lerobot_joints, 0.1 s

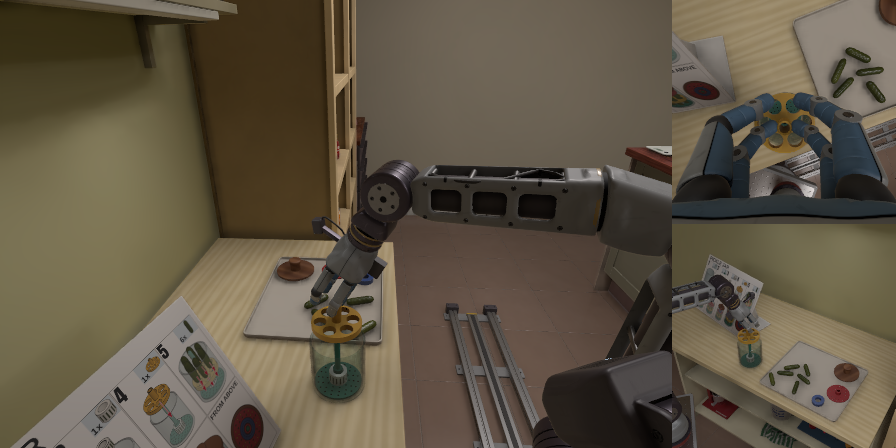R joints -22 -13 108 0 59 90, 721 159 204, 42 16 -89, 36 -93 0, 20, tips 18 -18 147, 18 18 147, -18 16 149, -18 -15 149. Torso joints 175. Base. Camera 271 539 626, 68 -60 -42, -67 -74 -3
{"j1.pos": -21.8, "j2.pos": -13.1, "j3.pos": 107.5, "j4.pos": -0.4, "j5.pos": 59.0, "j6.pos": 90.5, "grip.pos": 16, "thumb_x.pos": 18.4, "thumb_y.pos": -18.0, "thumb_z.pos": 146.6, "index_x.pos": 18.4, "index_y.pos": 18.1, "index_z.pos": 146.5, "middle_x.pos": -18.4, "middle_y.pos": 15.6, "middle_z.pos": 148.5, "ring_x.pos": -18.4, "ring_y.pos": -15.2, "ring_z.pos": 148.6, "t1.pos": 175.3, "forward.pos": 0.0, "left.pos": 0.0, "turn_left.pos": 0.0}

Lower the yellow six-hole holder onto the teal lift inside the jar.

{"j1.pos": -21.9, "j2.pos": -13.1, "j3.pos": 108.7, "j4.pos": -0.5, "j5.pos": 57.9, "j6.pos": 90.7, "grip.pos": 16, "thumb_x.pos": 18.4, "thumb_y.pos": -17.9, "thumb_z.pos": 146.6, "index_x.pos": 18.4, "index_y.pos": 18.0, "index_z.pos": 146.6, "middle_x.pos": -18.4, "middle_y.pos": 8.1, "middle_z.pos": 146.3, "ring_x.pos": -18.4, "ring_y.pos": -7.8, "ring_z.pos": 146.3, "t1.pos": 175.3, "forward.pos": 0.0, "left.pos": 0.0, "turn_left.pos": 0.0}
